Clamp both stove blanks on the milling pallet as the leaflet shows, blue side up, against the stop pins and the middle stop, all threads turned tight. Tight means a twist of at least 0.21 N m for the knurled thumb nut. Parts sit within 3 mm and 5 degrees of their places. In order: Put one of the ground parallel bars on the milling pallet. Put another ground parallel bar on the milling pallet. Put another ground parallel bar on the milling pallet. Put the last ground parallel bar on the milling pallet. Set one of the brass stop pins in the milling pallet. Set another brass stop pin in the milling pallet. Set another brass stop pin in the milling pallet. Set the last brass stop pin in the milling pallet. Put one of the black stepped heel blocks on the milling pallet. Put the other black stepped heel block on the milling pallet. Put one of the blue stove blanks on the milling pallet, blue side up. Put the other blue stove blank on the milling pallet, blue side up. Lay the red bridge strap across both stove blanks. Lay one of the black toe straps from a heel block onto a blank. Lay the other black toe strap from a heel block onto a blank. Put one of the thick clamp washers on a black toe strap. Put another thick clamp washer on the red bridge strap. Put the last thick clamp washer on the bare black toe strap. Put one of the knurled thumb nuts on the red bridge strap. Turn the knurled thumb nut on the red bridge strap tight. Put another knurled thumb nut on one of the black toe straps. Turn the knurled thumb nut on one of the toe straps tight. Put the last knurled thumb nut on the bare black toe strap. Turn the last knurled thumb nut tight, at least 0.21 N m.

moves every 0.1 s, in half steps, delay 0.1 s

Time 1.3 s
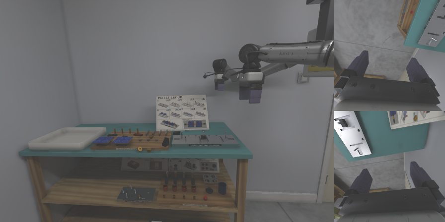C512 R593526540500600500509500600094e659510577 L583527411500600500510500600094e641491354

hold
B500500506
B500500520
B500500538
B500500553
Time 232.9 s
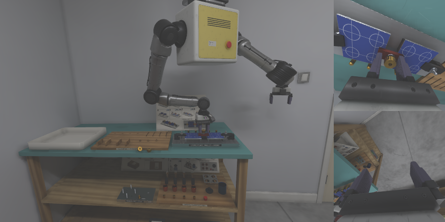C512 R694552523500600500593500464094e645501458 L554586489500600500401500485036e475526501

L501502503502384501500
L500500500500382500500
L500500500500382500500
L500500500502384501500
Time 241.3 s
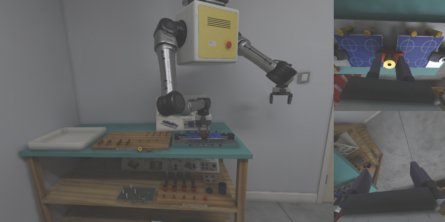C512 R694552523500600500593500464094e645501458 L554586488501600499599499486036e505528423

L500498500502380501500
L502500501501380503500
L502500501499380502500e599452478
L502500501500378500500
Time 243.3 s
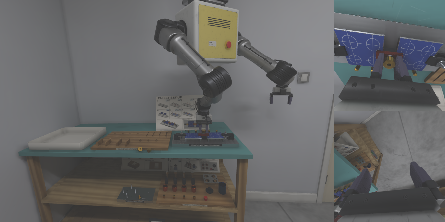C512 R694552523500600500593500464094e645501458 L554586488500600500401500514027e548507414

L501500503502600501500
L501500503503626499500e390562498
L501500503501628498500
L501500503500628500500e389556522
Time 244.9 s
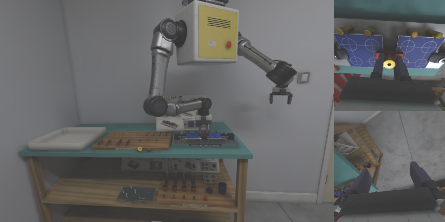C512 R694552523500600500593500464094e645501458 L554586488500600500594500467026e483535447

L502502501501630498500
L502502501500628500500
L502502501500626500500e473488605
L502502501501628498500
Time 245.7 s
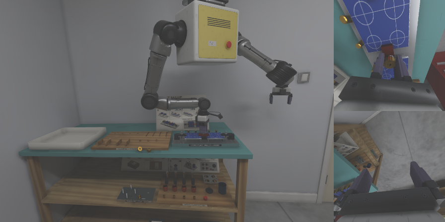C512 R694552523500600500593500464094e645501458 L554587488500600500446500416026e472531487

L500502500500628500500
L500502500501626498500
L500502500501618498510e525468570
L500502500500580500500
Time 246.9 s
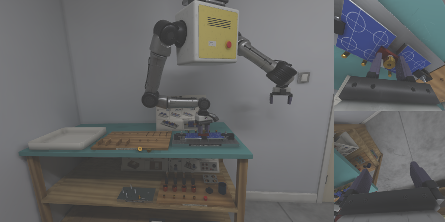C512 R694552523500600500593500464094e645501458 L554587488500600499410500456036e473529494

L498500499500382500500
L500500500500382500500
L500500500502384501500
L500500500502384501500
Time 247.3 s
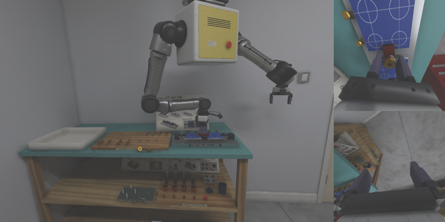C512 R694552523500600500593500464094e645501458 L554587488500600499473499404036e473533473

L500502500500384500500
L500500500500384500500
L500500500500384500500e539498420
L500500500502384501500
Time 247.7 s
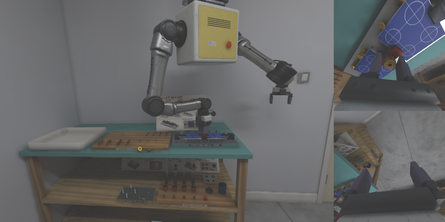C512 R694552523500600500593500464094e645501458 L554587488500600499553499415036e480535454

L500500500502384501500
L501500498500384500500
L503500499500384500500e558486431
L502500501500384500500
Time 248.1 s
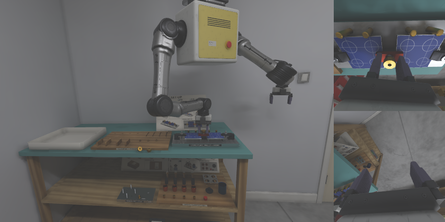C512 R694552523500600500593500464094e645501458 L553587488500600500598500481036e490533438

L502498501502388501463
L500498500500412500500
L500500500500442500500
L499500502502470501500
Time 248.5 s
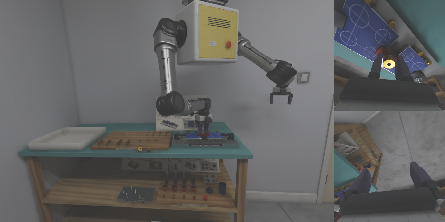C512 R695552522500600500593500464094e645501458 L554587488501600500587500549028e502529425

hold
hold
hold
hold
L500500500500546500500e465514527
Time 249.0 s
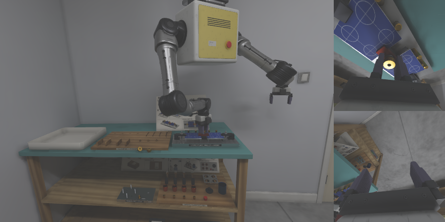C512 R694552523500600500593500464094e645501458 L554587488500600500583500556027e505528423

L501500498498592499500
L500500500500614500500
L502500501500616500500e432520570
L502500501500616500500
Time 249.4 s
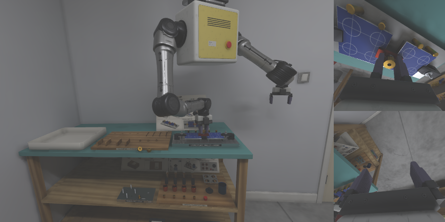C512 R694552523500600500593500464094e645501458 L554587488500600500600500509026e496532431

L502500501500616500500
L502500501500614500500
L502500501500614500500e451506583
L502500501500616500500
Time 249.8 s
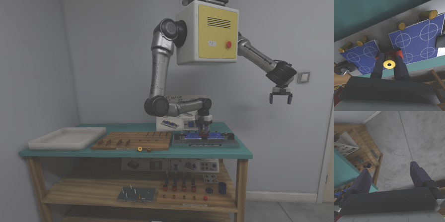C512 R694552523500600500593500464094e645501458 L554587488500600500575500434026e484534446

L502500501500616500500
L502500501500616500500
L502500501500614500500
L502500501500614500500
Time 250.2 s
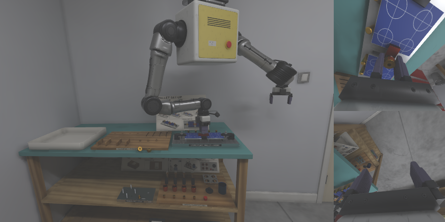C512 R694552523500600500593500464094e645501458 L554587488500600500502500400026e476534463

L503500499500614500500e484486600
L503500499500616500500
L503500499498614499500
L501500498498614499500
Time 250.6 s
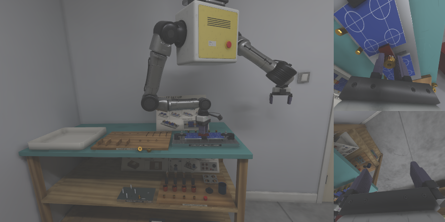C512 R694552523500600500593500464094e645501458 L554587488500600500429500430026e473532483

L501500498498614499500
L501500498500614500500e511474573
L500500500500608500510e507488533
L500500500500570500500
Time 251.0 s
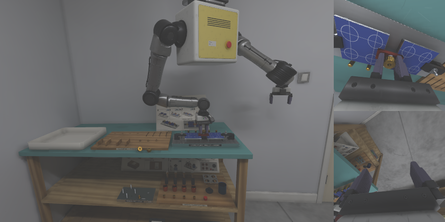C512 R694552523500600500593500464094e645501458 L554587488500600500400500503026e474526501

L500500500500528500500
hold
hold
hold
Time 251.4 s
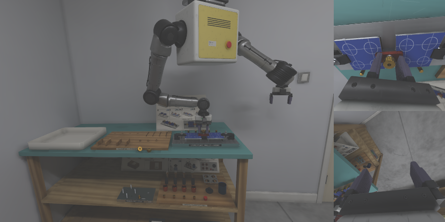C512 R694552523500600500593500464094e645501458 L554587488500600500406500534036e475525503

L500500500500492500500
L501500498500456500500e490516454
L501500498500416500500
L499500497500392500500
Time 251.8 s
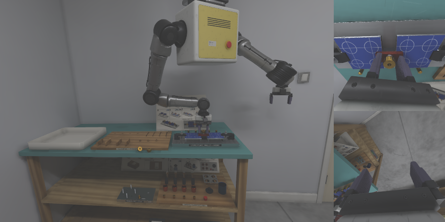C512 R694552523500600500593500464094e645501458 L554587488500600500403500523036e474527500

L499500502500388500500
L500500500500388500500
L500500500500390500500
L500500500502390501500
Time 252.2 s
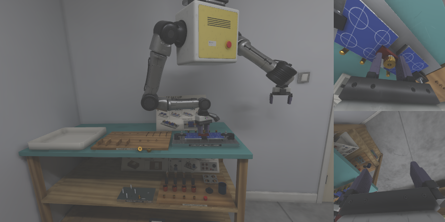C512 R694552523500600500593500464094e645501458 L554587488500600499414500448036e473532480

L500500500502390501500
L501500498502390501500
L500500500500388500500
L500500500500390500500
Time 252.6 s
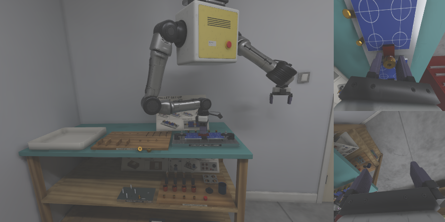C512 R694552523500600500593500464094e645501458 L554587488500600500476500403036e477535461

L500500500500390500500
L500500500500390500500
L502500501502390501500e547494430
L502500501501390503500
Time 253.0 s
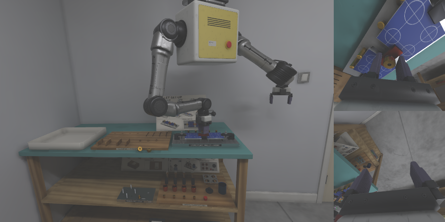C512 R694552523500600500593500464094e645501458 L554587488501600499552499415036e485534444

L500500500499394502463
L501500498500418500500
L500500500502446501500
L499500502502474501500
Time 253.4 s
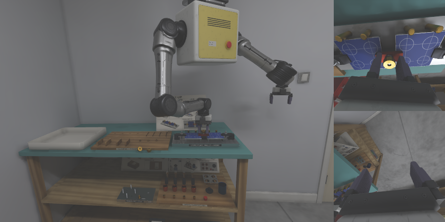C512 R694552523500600500593500464094e645501458 L554587488500600499595499470035e495532432

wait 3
L500500500500500500500
hold
hold
L502500501500522500500
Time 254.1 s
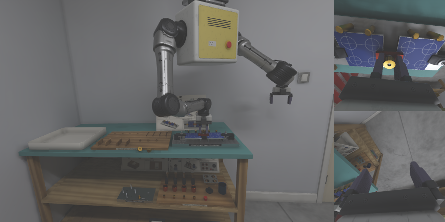C512 R694552523500600500593500464094e645501458 L554587488500600500598500481027e497531430

L502500501501546498500
L502500501501558498500e463510538
L502498501500556500500
L502498501500544500500
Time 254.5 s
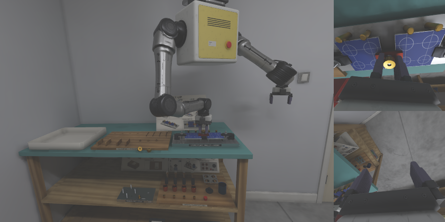C512 R694552523500600500593500464094e645501458 L554587488500600500590500457027e493533434

L500500500500530500500
L500500500500522500500
L500500500500520500500
L500500500500520500500
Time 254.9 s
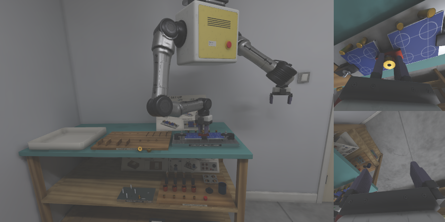C512 R694552523500600500593500464094e645501458 L554587488500600500577500436026e489534439

L500500500500522500500
L500500500500534500500
L500500500500546500500
L500500500500542500500
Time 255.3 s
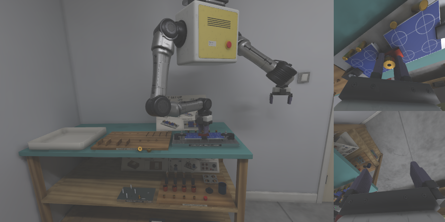C512 R694552523500600500593500464094e645501458 L554587488500600500565500424026e487534442

L500500500500530500500
L500500500500520500500
L500500500500520500500
L500500500500520500500
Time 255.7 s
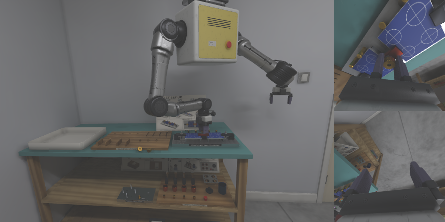C512 R694552523500600500593500464094e645501458 L554587488500600500545500411026e484535446

L500500500500522500500
L500500500500500500500
hold
hold
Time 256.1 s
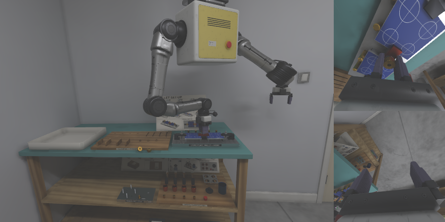C512 R694552523500600500593500464094e645501458 L554587488500600500536500407026e483535448

hold
hold
L500500500500504500500
L500500500500526500500
L500500500500552500500
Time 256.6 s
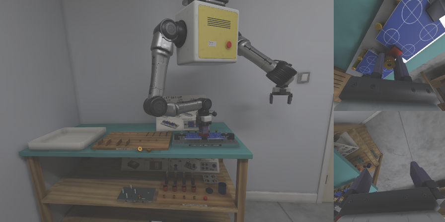C512 R694552523500600500593500464094e645501458 L554587488500600500538500407026e483535448

L500500500500568500500
L500500500500570500500
L500500500500570500500
L500500500500570500500
